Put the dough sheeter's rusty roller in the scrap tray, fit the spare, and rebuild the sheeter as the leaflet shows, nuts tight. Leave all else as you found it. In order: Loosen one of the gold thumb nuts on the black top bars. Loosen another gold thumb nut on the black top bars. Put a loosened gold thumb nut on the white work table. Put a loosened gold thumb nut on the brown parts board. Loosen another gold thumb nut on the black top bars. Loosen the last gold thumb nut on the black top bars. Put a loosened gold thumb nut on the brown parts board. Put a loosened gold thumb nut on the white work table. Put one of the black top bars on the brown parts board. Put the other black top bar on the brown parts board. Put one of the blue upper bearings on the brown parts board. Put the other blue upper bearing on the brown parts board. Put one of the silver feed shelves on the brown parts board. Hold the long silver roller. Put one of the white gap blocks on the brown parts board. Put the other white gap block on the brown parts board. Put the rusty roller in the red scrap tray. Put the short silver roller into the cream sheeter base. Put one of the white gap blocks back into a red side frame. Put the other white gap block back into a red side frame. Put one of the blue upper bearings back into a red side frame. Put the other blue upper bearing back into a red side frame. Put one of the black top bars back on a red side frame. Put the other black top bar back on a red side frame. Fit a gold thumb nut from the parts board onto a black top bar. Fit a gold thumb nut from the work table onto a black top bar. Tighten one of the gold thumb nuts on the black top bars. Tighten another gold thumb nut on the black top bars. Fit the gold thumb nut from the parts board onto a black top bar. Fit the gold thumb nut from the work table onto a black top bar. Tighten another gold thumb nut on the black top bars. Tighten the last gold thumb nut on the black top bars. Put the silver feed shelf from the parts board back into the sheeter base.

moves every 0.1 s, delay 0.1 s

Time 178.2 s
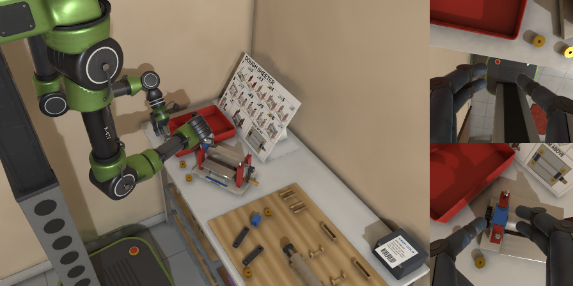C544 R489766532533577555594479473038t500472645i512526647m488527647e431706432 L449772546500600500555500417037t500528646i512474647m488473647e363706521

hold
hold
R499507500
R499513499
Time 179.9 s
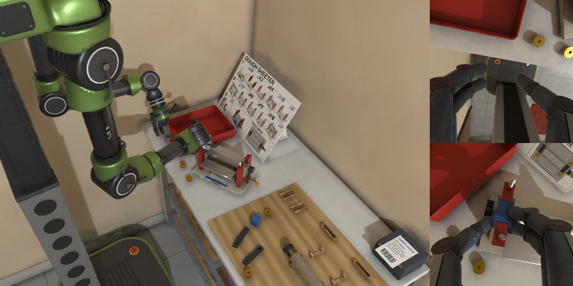C544 R489774532534577554594478472019t500482646i512518647m488518647e432707433 L449772546500600500555500417037t500528646i512474647m488473647e363706521

R499491500t500508497i500492498m500493498
R499477500i500492498m500493498
R499461499t500509498i500491498m500493498
R500451497500502500500t500509497i500497499m500490497 L499499499
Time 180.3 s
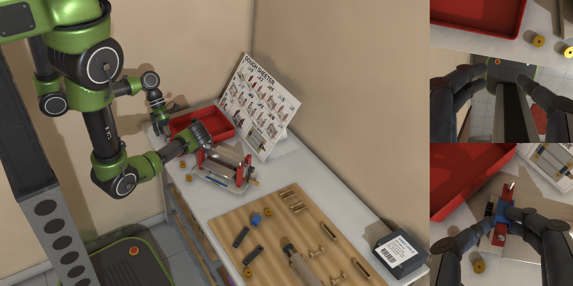C544 R489772533534577554593478472015t500483644i512513645m488517646e432707433 L449772546500600500555500417037t500528646i512474647m488473647e363706521

R502457487t500509497m500488496
R505474472500503500500t500509497i500496499m500487496
R508496457m500486495
R510514446t500510497i500496499m500485495
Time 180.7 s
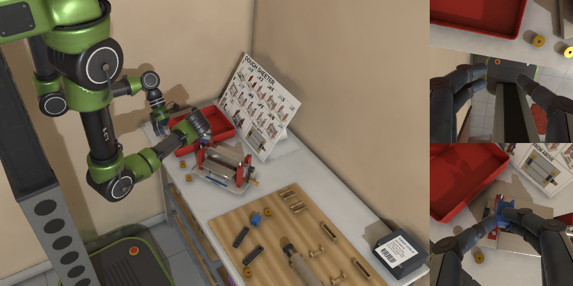C544 R490759529535577554593478470012t500485644i512509644m488518647e429706430 L449772546500600500555500417037t500528646i512474647m488473647e363706521

R511524442t500511496i500496499m500483494
R510529439
R509531439500500500500t500509497i500499500m500486495
R509531439t500508498i500502501m500487496
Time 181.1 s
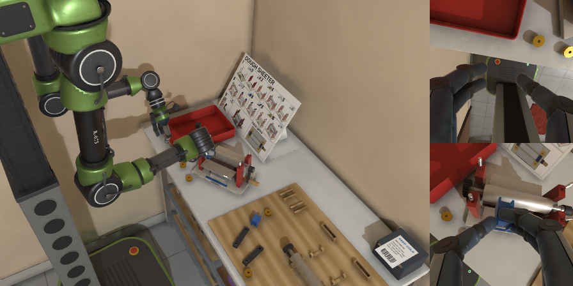C544 R494764512535577554593478470009t500486644i512505643m488518647e422705426 L449772546500600500555500417037t500528646i512474647m488473647e363706521

R510531438500499500500t500507498i500504501m500488496
R510531438t500506498
R510531438t500503499i500503501m500489497
R511531438499499500500t500502499i500502501m500490497
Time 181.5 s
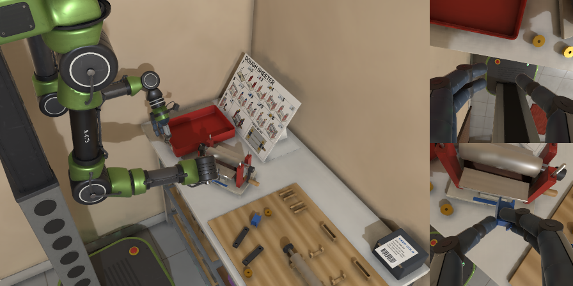C544 R497774492535576555593479470011t500485645i512507644m488518647e416705428 L449772546500600500555500417037t500528646i512474647m488473647e363706521

R512530438
R512530438499498499500t500504499m500490497
R511530443t500505498m500490496
R509531453t500506498
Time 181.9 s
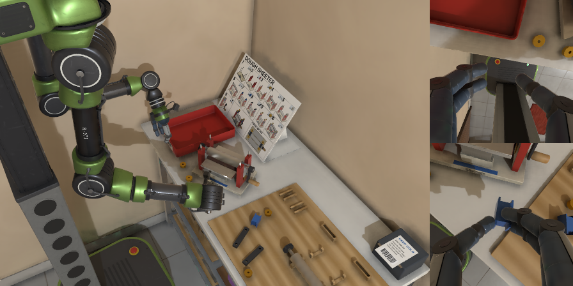C544 R501784472534576555593479472013t500483645i512509645m488517647e419705434 L449772546500600500555500417037t500528646i512474647m488473647e363706521

R507528467498499500500
R504524481t500507498i500499500m500490497
R502516491m500489496
R500509497499500500500t500508497
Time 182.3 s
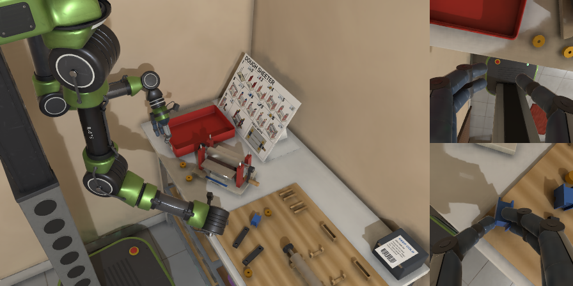C544 R504793460534576556594478473013t500483645i512509645m488517647e426706435 L449772546500600500555500417037t500528646i512474647m488473647e363706521

Rt500507498
Rt500505498i500501500m500491497
Rt500506498m500490496
hold
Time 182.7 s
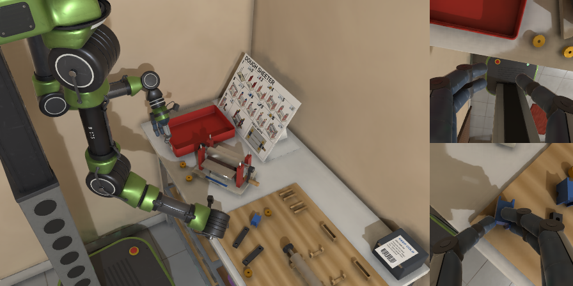C544 R504796459534576555594478473012t500483645i512508644m488517647e428706435 L449772546500600500555500417037t500528646i512474647m488473647e363706521

Rt500504499m500493498
R499500500500499500500t500501500m500498500
Rt500499500m500501500
Rt500498500i500502501m500502500
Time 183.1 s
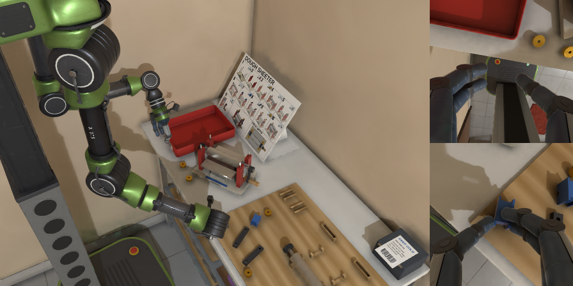C544 R504796459534576555594478474014t500482646i512509644m488517647e428706435 L449772546500600500555500417037t500528646i512474647m488473647e363706521

R500499500t500497499i500504500m500503499
R500492500t500496500i500505501m500504500
R500485500499499499500t500497500i500509501m500503500
R499482503497497494500t500494500i500513502m500506500
R499484507494494487500t500497500i500509501m500503500
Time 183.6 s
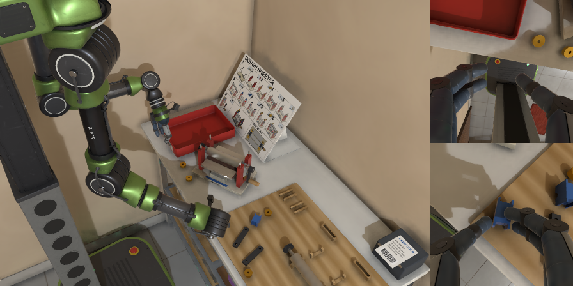C544 R504794459533576555594478474022t500479645i512513645m488521647e427706435 L449772546500600500555500417037t500528646i512474647m488473647e363706521

R500489514492492482500t500497500i500507501m500503500
R501493521492491479500m500501500
R502496528493490477500m500500499
R503498532494490476500m500499500
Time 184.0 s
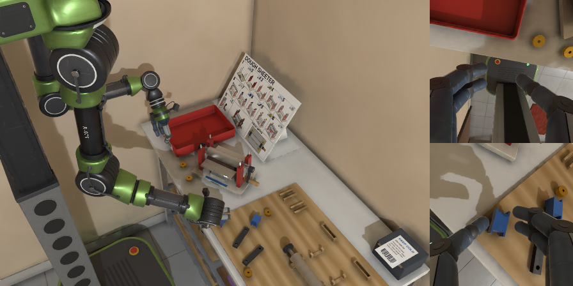C544 R505790463541574552591461484032t500475645i512523646m488525647e419705435 L449772546500600500555500417037t500528646i512474647m488473647e363706521

R503500536495489476500
R502502537497489477500t500501500
R501502538498488477500t500504499i500497500m500497499
R499502537499488477500t500502500i500499500m500499500
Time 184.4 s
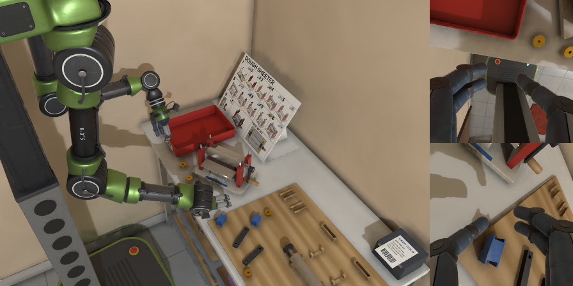C544 R506790474553565553579438497033t500475645i512524646m488524647e414704431 L449772546500600500555500417037t500528646i512474647m488473647e363706521

R497502536500488476500t500503499i500498499m500496499
R495501534501488476500t500499500i500501500m500501500
R492500531503488477500t500502500i500498500m500498500
R489499528504488477500t500500501i500499501m500500501
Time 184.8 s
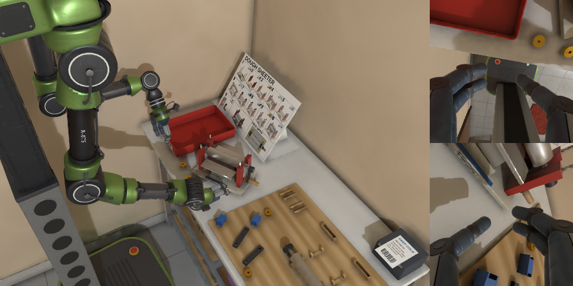C544 R506790486561551561560420507027t500477645i512522646m488522646e413704426 L449772546500600500555500417037t500528646i512474647m488473647e363706521

R485499524505487477500t500503500i500498500m500497500
R483498520505487477500t500500501i500499500m500499500
R481497516506487478500
R481496513507488478500t500501500
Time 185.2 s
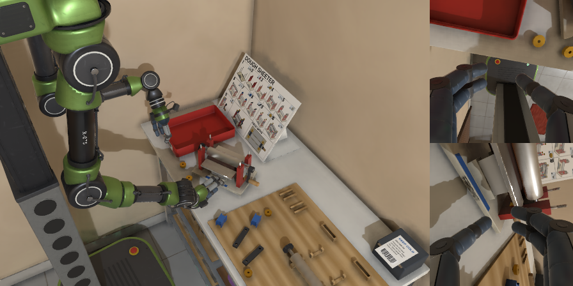C544 R502790495562532571536407509025t500479645i512521646m488521647e414704423 L449772546500600500555500417037t500528646i512474647m488473647e363706521

R483497510507489479500t500501500
R486498508507490480500
R492499508506491483500
R500499509505493486500
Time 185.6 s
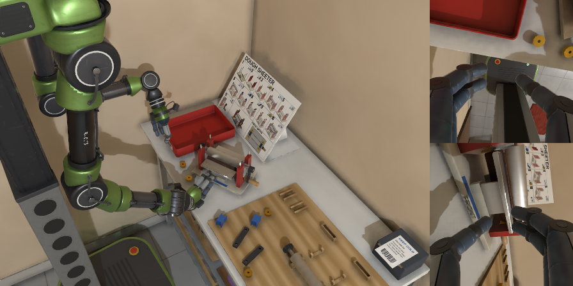C544 R497788500557511581513401504025t500479646i512521646m488521646e415704422 L449772546500600500555500417037t500528646i512474647m488473647e363706521

R504499508504495491500
hold
R501499503501499498500
hold
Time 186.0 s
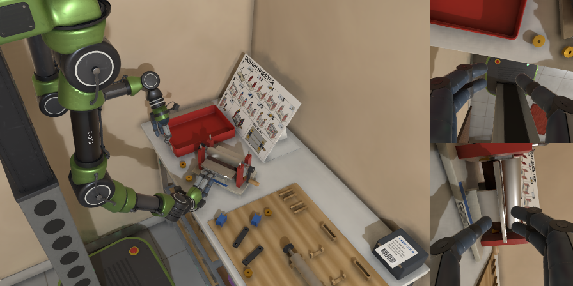C544 R497788502553500585501400500025t500479646i512521646m488521647e419705425 L449772546500600500555500417037t500528646i512474647m488473647e363706521

hold
hold
R503499505
R507499511
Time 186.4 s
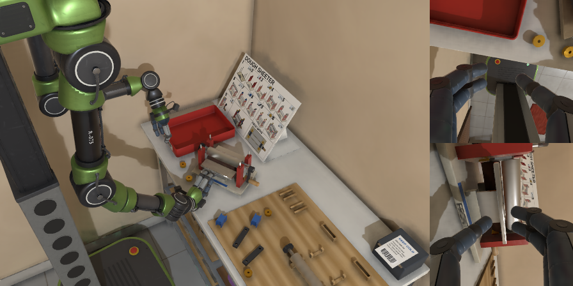C544 R497788503553500585500400500025t500479646i512521646m488521646e419705425 L449772546500600500555500417037t500528646i512474647m488473647e363706521

R512499519
R514500523
R511500518
R506500511 L500500499500501500500
